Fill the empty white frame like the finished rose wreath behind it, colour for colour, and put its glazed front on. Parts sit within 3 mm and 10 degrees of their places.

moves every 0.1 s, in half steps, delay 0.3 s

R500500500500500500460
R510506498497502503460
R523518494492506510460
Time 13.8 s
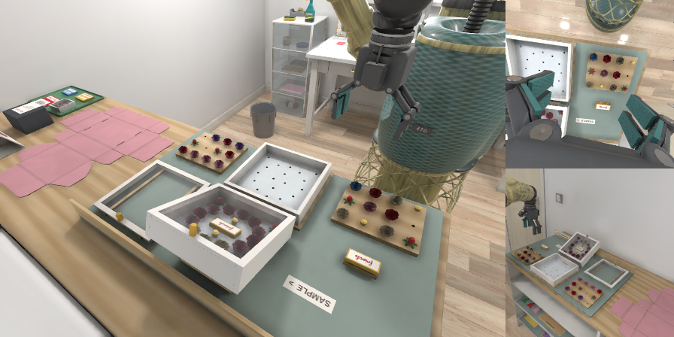C539 R554568370500600500574500433112e538486486

R543534490487508514460
R564548482487508514460e546472478
R571558479487508514460e555472464
R573562478487508514460e566470457
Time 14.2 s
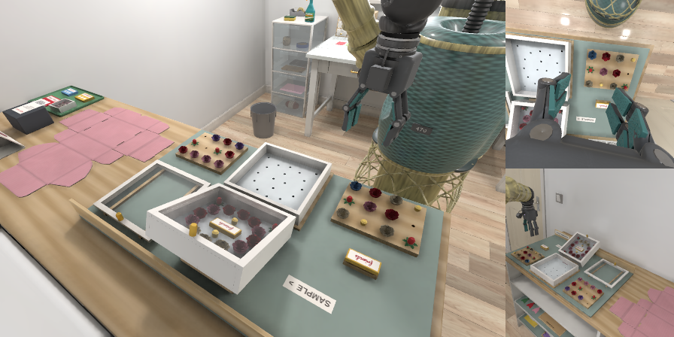C539 R557571369496600497572501431072e541484486

R573560480487508514479e577468452
R571560481487508514500e590468447
R569566481487506514500e599470443
R568570481487506514500e610474438
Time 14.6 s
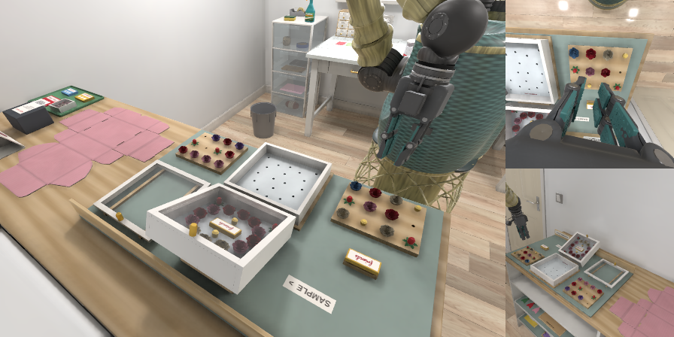C539 R572584364484598488568502426022e553478479

R560570483485508514500e621480438
R549570488485508514500
R532560494490506509500
R514542497
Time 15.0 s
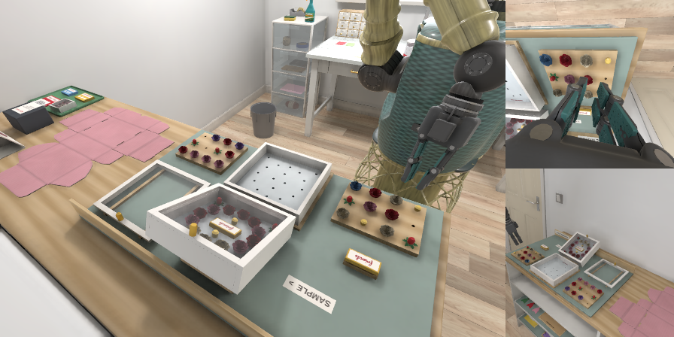C539 R586599360473594480563501423020e575471465

R502524500
R498510500
hold
hold
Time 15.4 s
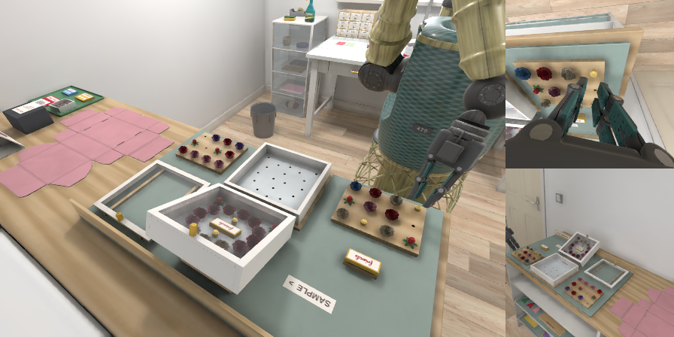C539 R592611358467591475560500420020e596470454

hold
hold
hold
R500516500e504504485
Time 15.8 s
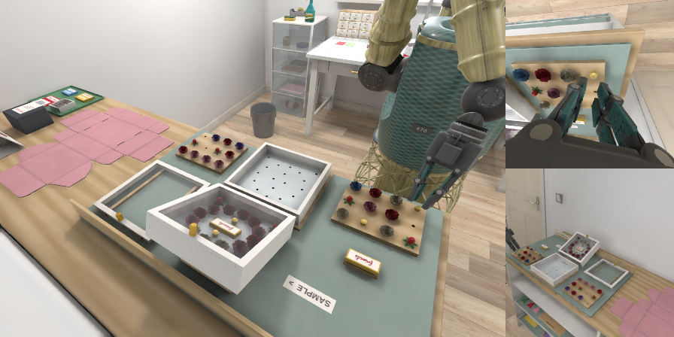C539 R592611358467591475560500420020e597470453

R500532500e496512474
R500532498e484514477
R498520500e482510486
R499508502e490504492
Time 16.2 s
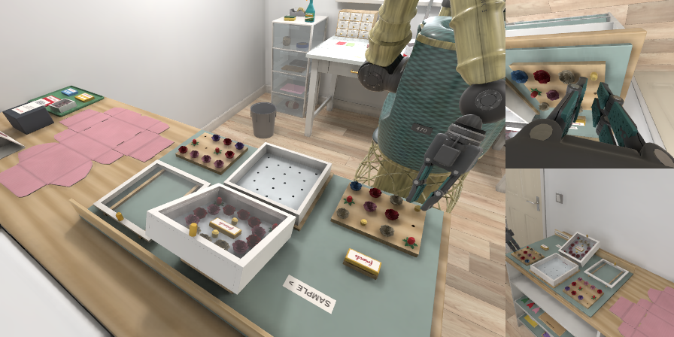C539 R592613358467591475560500420020e597471452

Re497502497
R502502500
R500502500500500500491
R500500500
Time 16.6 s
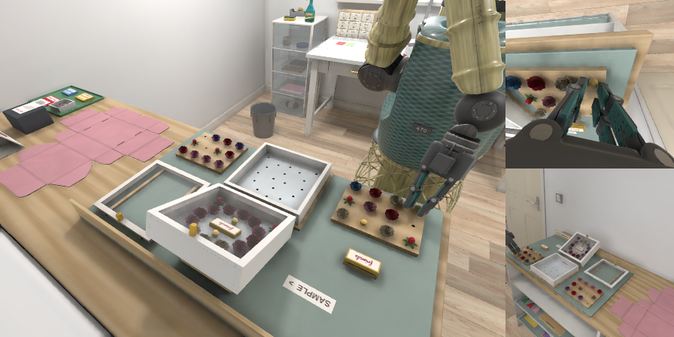C539 R592617358467591475560500420020e594473448

hold
hold
R500496500
R500476500
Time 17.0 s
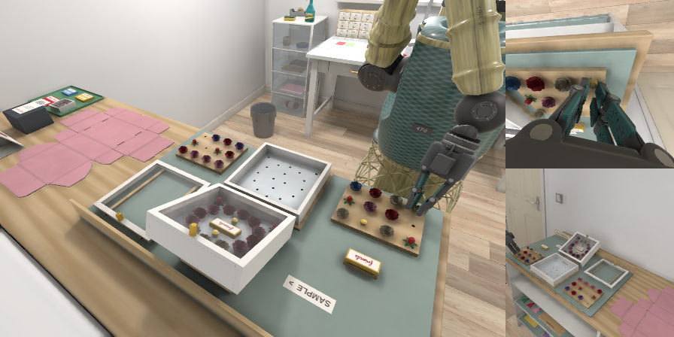C539 R592618358467591475560500420013e594473448

R496454501e474490535
R469442510e451488553
R436446516e437492561
R413466521e433498555
R401486524e435504547
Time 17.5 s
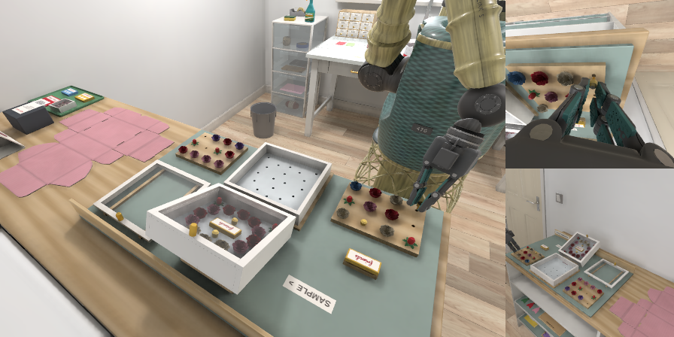C539 R592612358467591475560500420013e592472452

R399496525500500502500e438506542
R399500527e442508539
R399500527e442510541
R397500527e442514541
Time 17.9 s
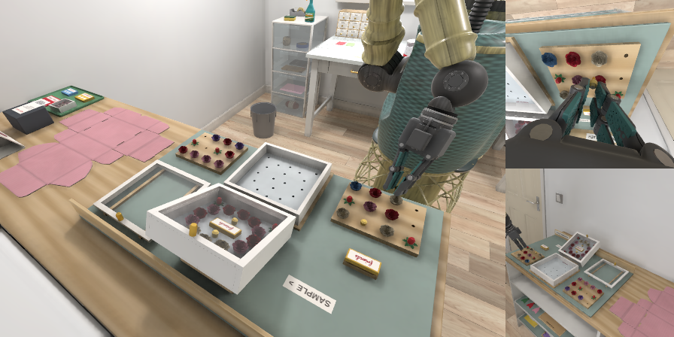C539 R574605363467591475560500420013e577471465

R397498525e443516543
R399498525e444518542
R399498525e446520542
R397500525e446522542
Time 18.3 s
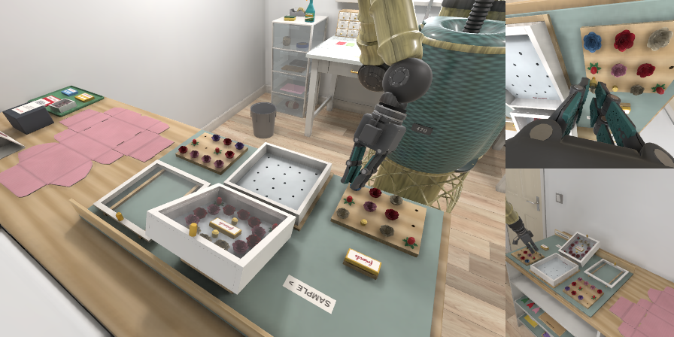C539 R552605369467591475561500420013e563474474

R397502527e446524542
R399506527e449526537
R407516523e455528525
R418528520e460528514
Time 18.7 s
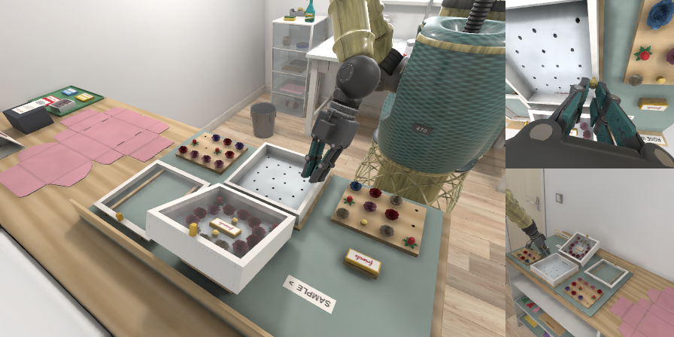C539 R529605375467591475561500421013e550478484

R448536513e475520498
R477532506e490508484
R496518499e499502486
Re502500493
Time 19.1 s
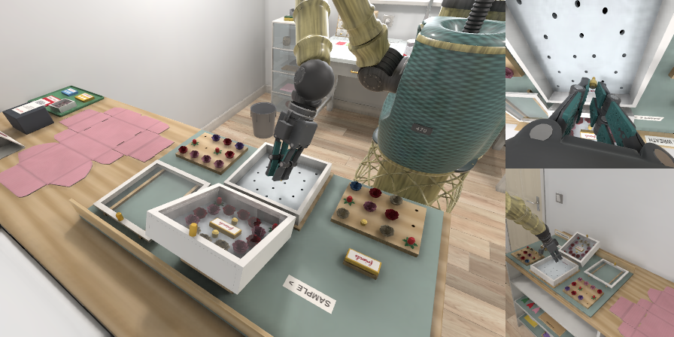C539 R509608380467591475561500420013e539485491

hold
hold
hold
hold
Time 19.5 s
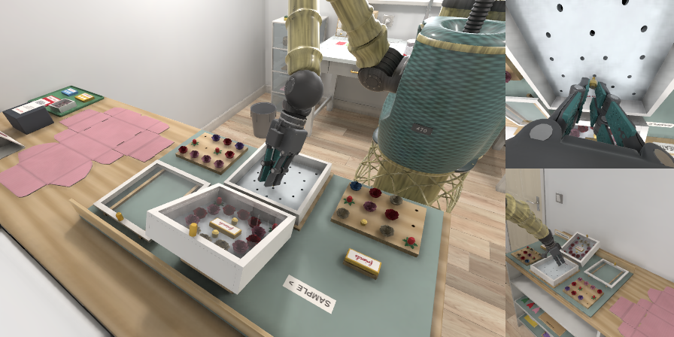C539 R505613381467591475561500420013e537486489

R500500500
hold
hold
R501504498
R501508498
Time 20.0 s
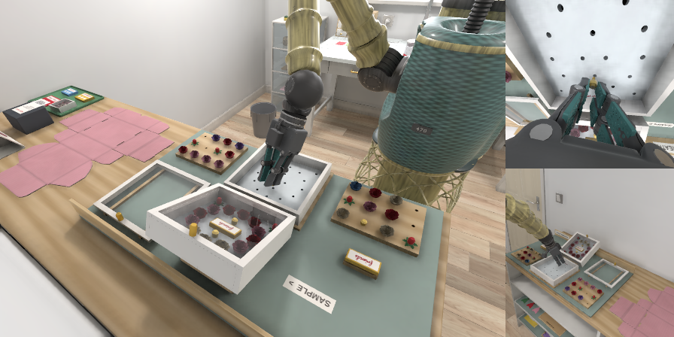C539 R505613381467591475560500420013e537486489

R500510498
R500510500
R500512500
R502512500
R502508500
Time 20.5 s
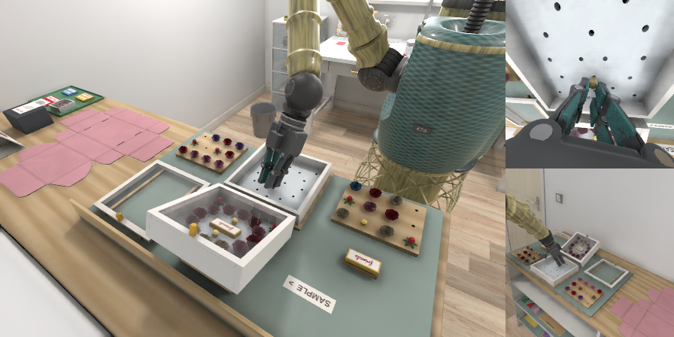C539 R505615381467591475560500420013e537487488

hold
hold
R500500500500500500506
hold
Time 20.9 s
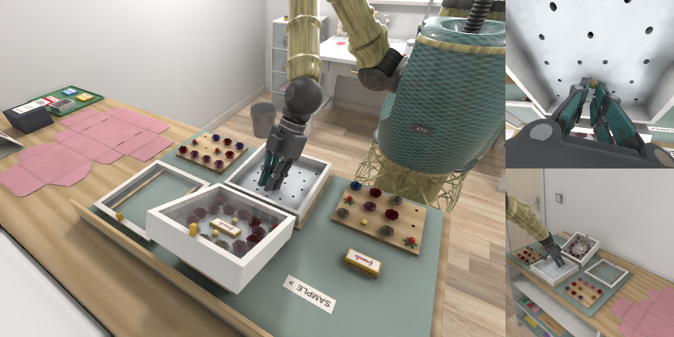C539 R505617381467591475560500420013e537487486

hold
hold
R502494500
R502476500e496498519
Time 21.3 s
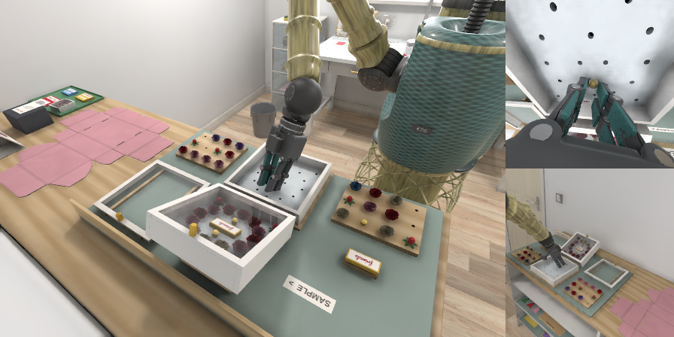C539 R505617381467591475560500420019e537487486

R507456496e500494527
R534456479e519486502
R568470457e535480467
R587486444e544478444
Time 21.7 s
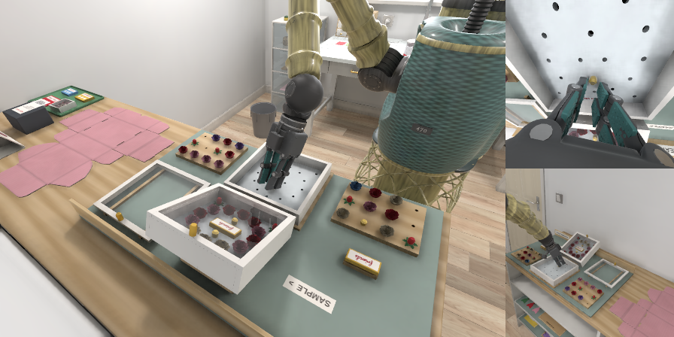C539 R506614381467591475560500420019e537487488

R591496443e548480435
R592500445e549484432
R593500442e550488434
R593500442e550490436
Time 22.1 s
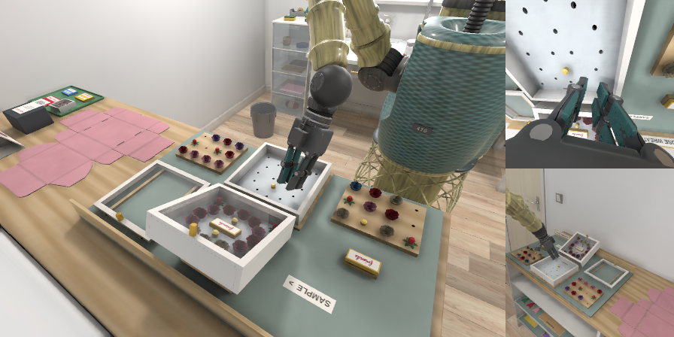C539 R520608371466591475560501420019e544483483

R592500445e549494439
R588500448e547496441
R581504451e543500446
R557512463
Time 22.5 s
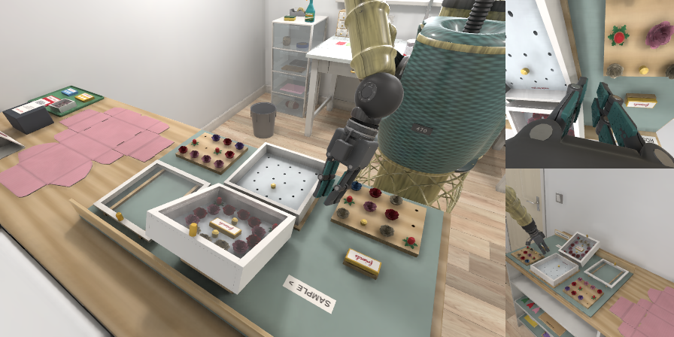C539 R540608359466591475560501420019e555480467

R532518480
R513512493
hold
R500500500
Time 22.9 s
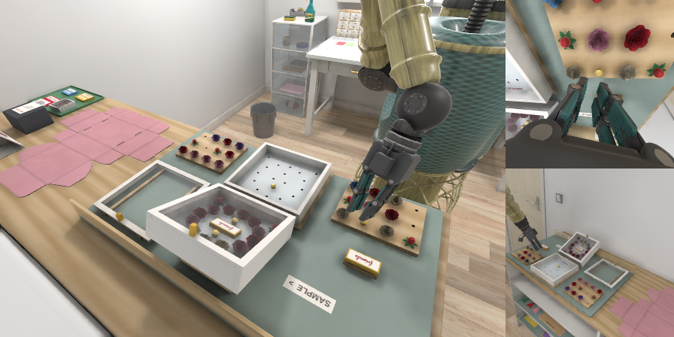C539 R555610349466591476560501420019e565479455

hold
hold
hold
hold
R500518500
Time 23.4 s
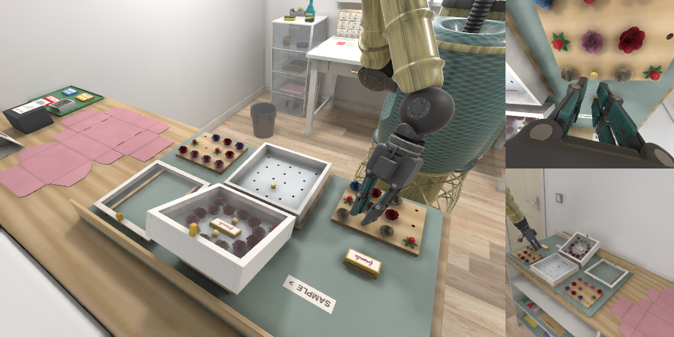C539 R556611349467591475560501420019e566480453

R500534500
R502532500
R500518500e497506488
R500508502e493504496
R500506500e498502499
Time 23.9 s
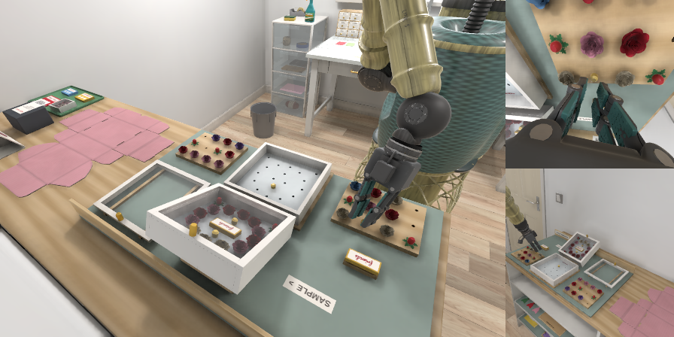C539 R556615349467591475560500420019e567480451

Re502500500
hold
hold
R500500500500500500492
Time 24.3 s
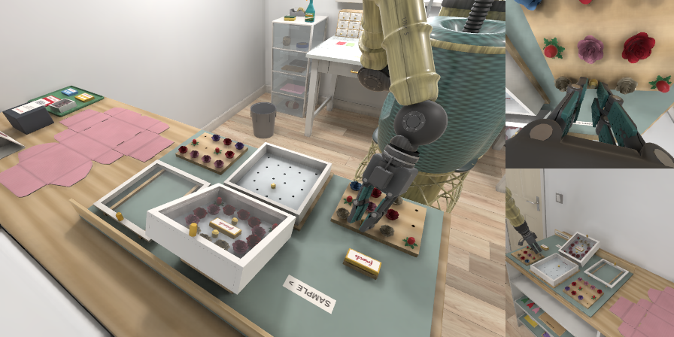C539 R556618349467591475560500420019e567481449

R500500500
hold
hold
R500496500
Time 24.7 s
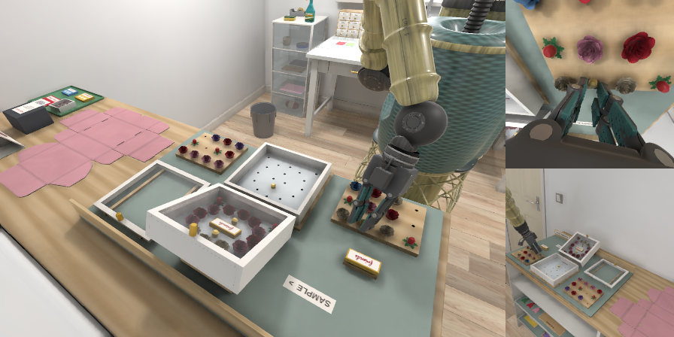C539 R556618349467591475560500420015e567481449

R500478502
R495456505
R479440524
R461436542e464482581
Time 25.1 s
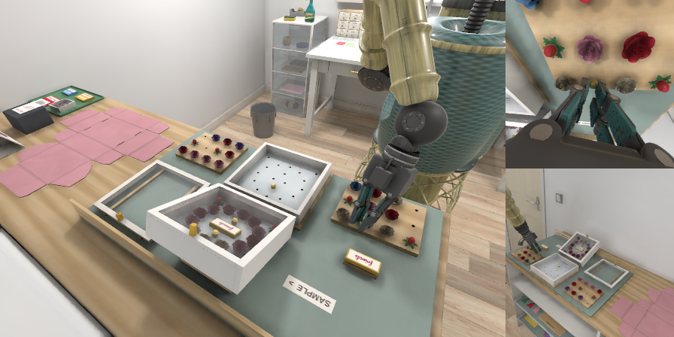C539 R556617349467591475560501420013e567481449

R447450560e454488589
R435472571e457494587
R432492574e460498582
R432498574e463502577
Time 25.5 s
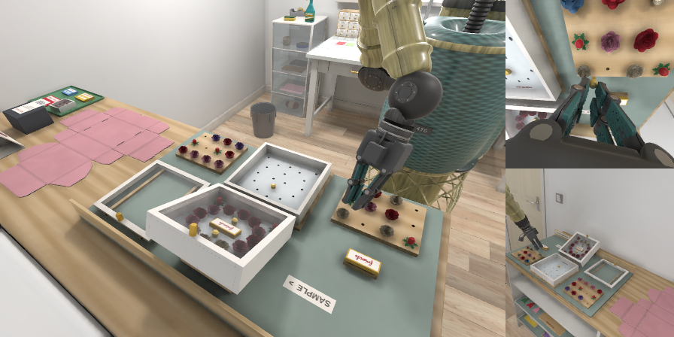C539 R550604355467591475560500420013e563478461

R432504574e465504574
R432506576e467506574
R430510577e466510572
R431514572e469514567
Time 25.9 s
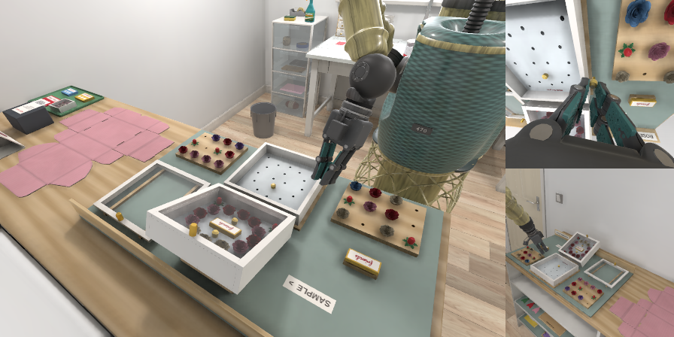C539 R535603372467591475561500421013e554477480

R440528566e472516552
R450538555e476514535
R467538535
R487532515
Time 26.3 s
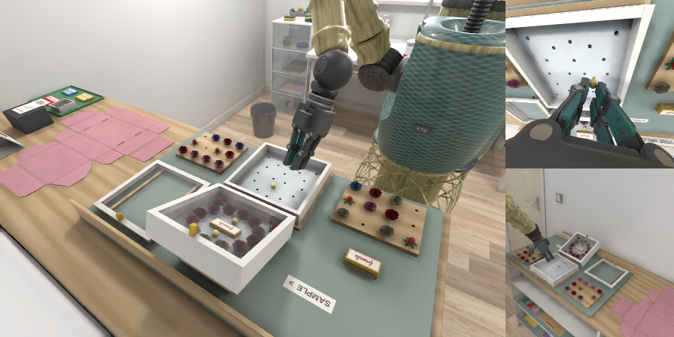C539 R520605388467591475561500421013e546479497

R499518502
hold
R500500500
hold
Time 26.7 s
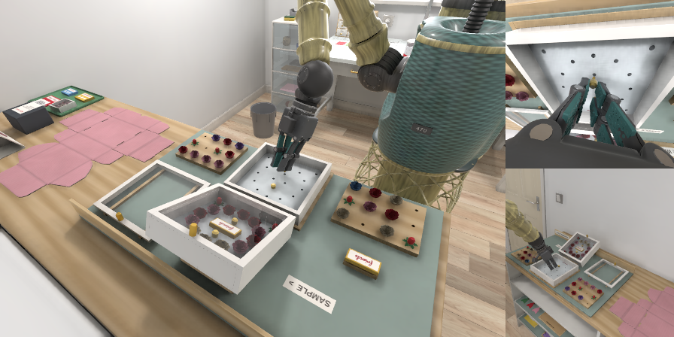C539 R515613395467591475561500420013e542482500

hold
hold
hold
R502502500
R502504500
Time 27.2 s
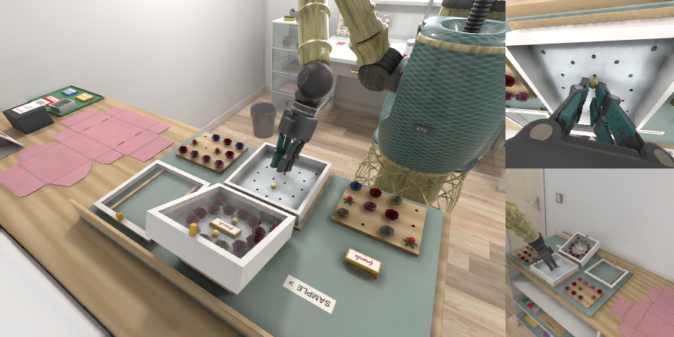C539 R514613395467591475560500420013e542482500

R502508500
R500510500
R500512500
R500512500
hold
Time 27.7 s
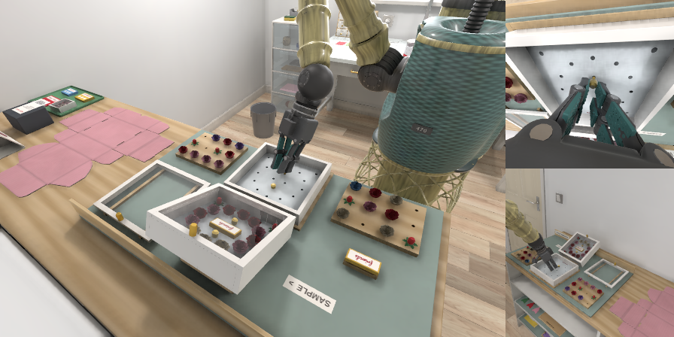C539 R515615395467591475560500420013e543482498

R502502500
hold
hold
R500500500500500500507
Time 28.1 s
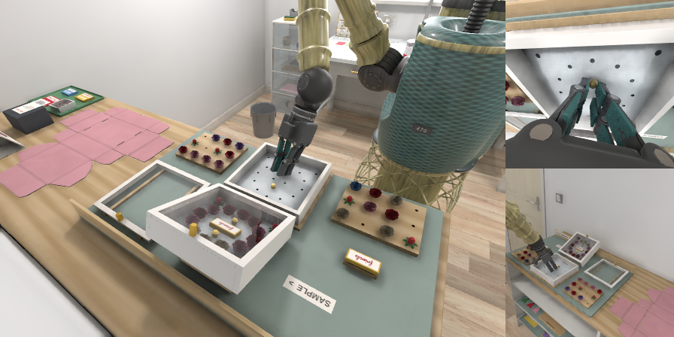C539 R515617395467591475560500420013e542482497

hold
hold
hold
R500494500
R500474500e495502524
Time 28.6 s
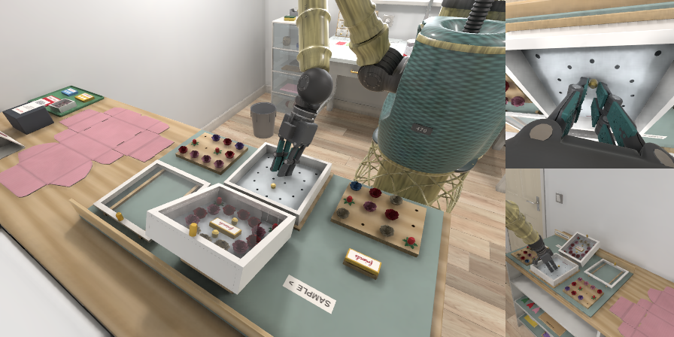C539 R515617395467591475560500420020e542482496

R497454503502498500500e492504545
R473458515508486498500e467524568
R446472525511474495500e438548583
R425490537515468494500e426564586
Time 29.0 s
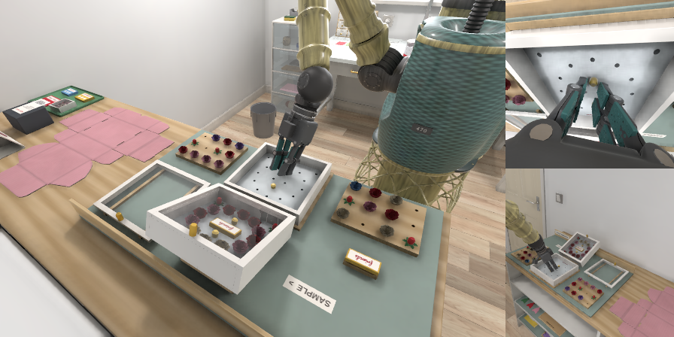C539 R515615395467591475560500420020e542482499

R418498543515466494496
R420502544516466496500
R420502544516466496500e448564558
R418502545516466496500e452564549
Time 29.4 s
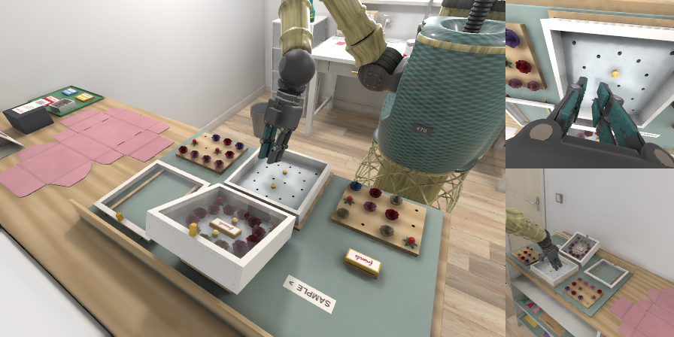C539 R507608399472593477571503429020e531491515

R418502545516466496500e460556539
R420502544516464496500e468550528
R422502544516466496500e472544519
R420502544516466498500e474540512
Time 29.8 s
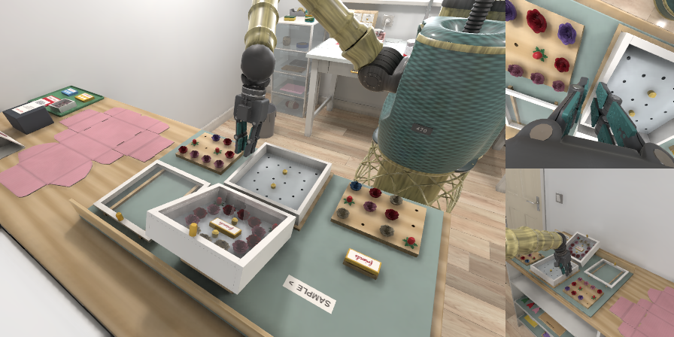C539 R486609410483597482588507454016e519506529

R420502544516466498500e477534506
R423502546516466496500e480530501
R423500546516466496500e482526494
R426502543516466498500e483524490
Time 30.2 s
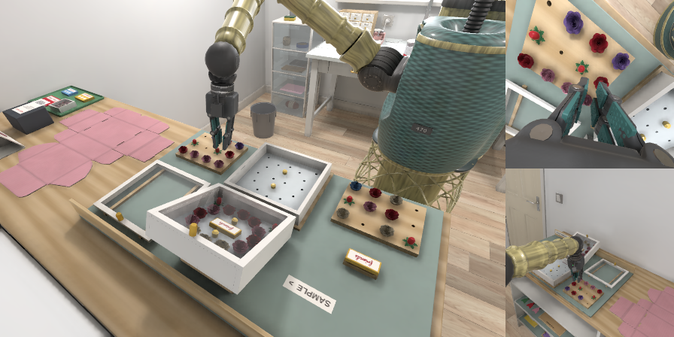C539 R469609421491599490598507480016e513516535

R435504538518466498500e484518483
R455510527517466496500
R479514513516468496500
R493510504510480500500
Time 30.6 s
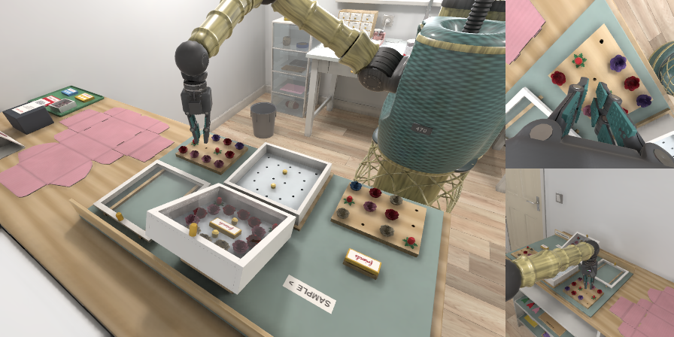C539 R452610431496600499600504506016e508523535

hold
hold
hold
hold
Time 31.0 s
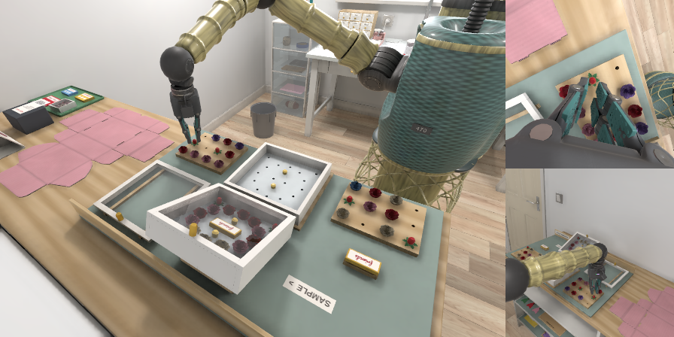C539 R445613435499600509596499528016e506525530

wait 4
R502498500
hold
hold
hold
R503518497
R505534497
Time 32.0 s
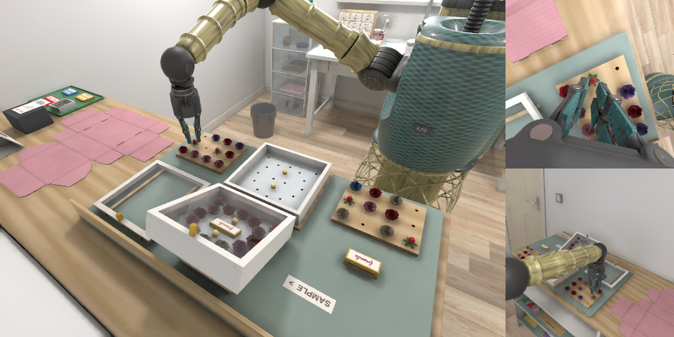C539 R445612435498600509596499528016e506524530

R503532497
R501518498
R502508500498500500500
hold
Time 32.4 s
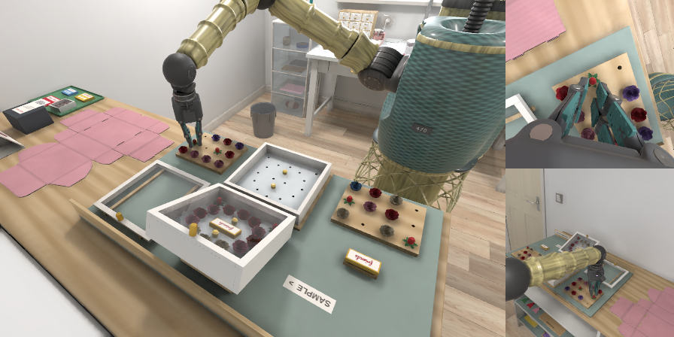C539 R446617435498600510596499528016e505525529

R502500500
hold
R502498500500500500496
hold
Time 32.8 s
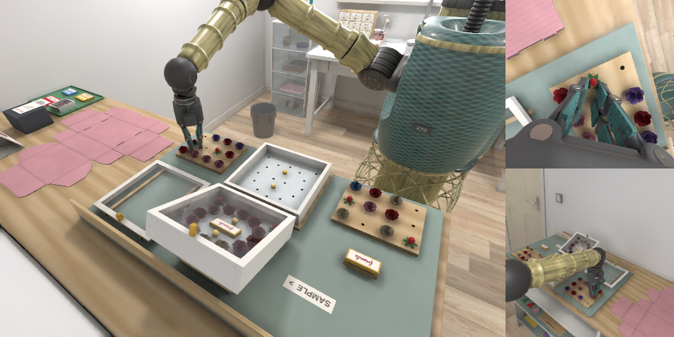C539 R446619435498600509596500528016e505526529

hold
hold
R502488500e500502502
R504468499e505494505
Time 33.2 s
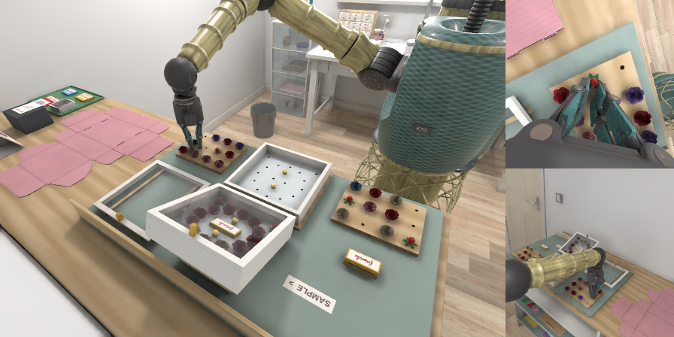C539 R446619435498600509596500528013e505526529

R517448494e512482505
R543436483e517470504
R568444473502502500500e521466501
R583460467500504500500e520468497
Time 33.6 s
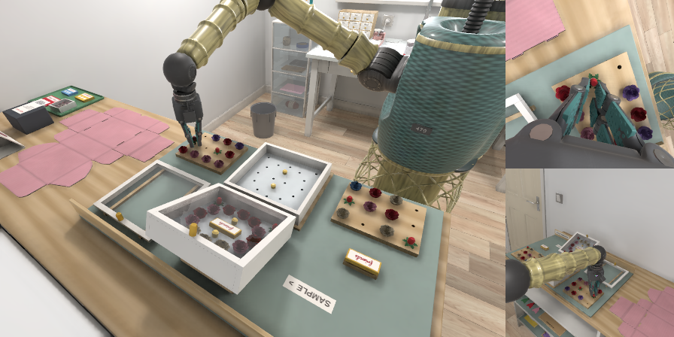C539 R446615435498600509596499528013e505526530

R590476466500504500500e519470495
R593486467e518472489
R594492465500502498500e517472486
R596496464500504498500e514474482
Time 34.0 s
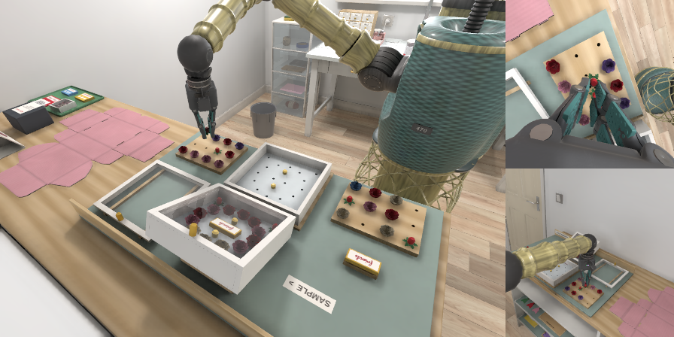C539 R461604429498600509597500526013e510519531

R594496465e515472478
R594496465500502498500e517472475
R596498464500502498500e516472471
R594504465500502498500e515474468
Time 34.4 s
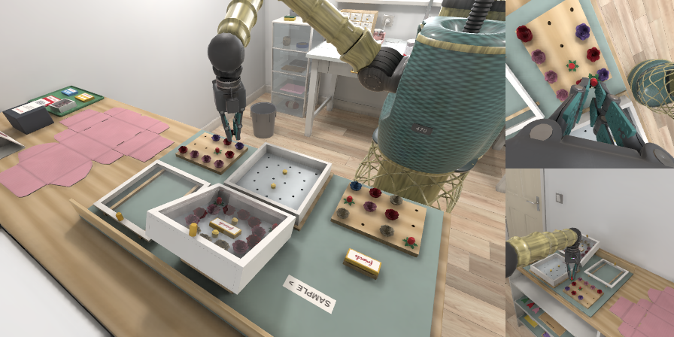C539 R482603421498600509597500524013e514512528

R581524470500504498500e508482465
R556550478e497498464
R532558486e491508471
R511548495e489512482
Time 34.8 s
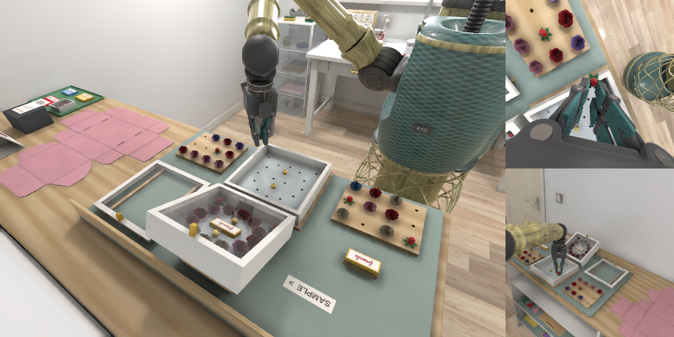C539 R502603413498600509597500522013e517506521

R504530499e492510492
Re495506497
R500502500
hold
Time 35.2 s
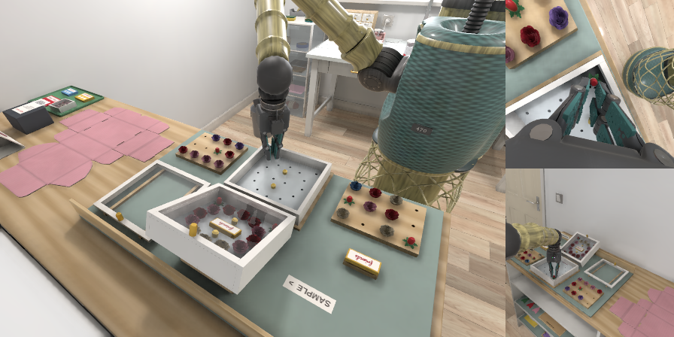C539 R508614411499600509598499521013e517506515

hold
hold
hold
hold
R500502500
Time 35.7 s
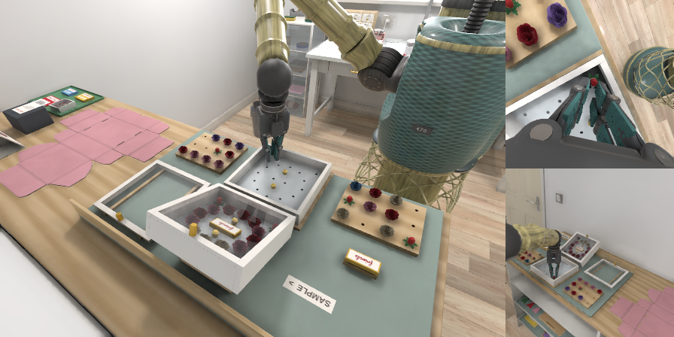C539 R508615411499600509598499521013e516506515

R500506502500500502500
R500510502
R502510500
R501512498
R500512500
R500508500
